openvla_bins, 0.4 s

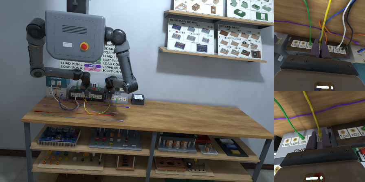R -257 60 1863, -13 71 69, -99 -9 -10, 20. L -446 34 1784, -13 72 69, -99 -9 -10, 10. Base. Camera 1549, 11 -94 -32

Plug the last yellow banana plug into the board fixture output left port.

160 115 78 128 128 128 54 152 132 134 128 128 128 1 128 128 128
